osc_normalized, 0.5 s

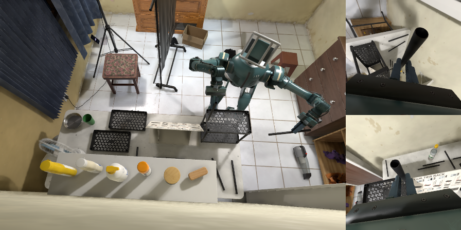R 562 -211 533, 69 18 -70, 25 -97 0, 13. L 505 338 406, 65 -36 -67, 75 16 64, 13. Base. Camera 1117 -316 1582, -38 -10 -92, -29 96 2

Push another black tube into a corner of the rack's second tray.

[0.000, 0.000, 0.000, 0.000, 0.000, 0.000, 0.99, 0.000, 0.000, 0.000, 0.000, 0.000, 0.000, 1.00, 0.080, -0.429, 0.241]
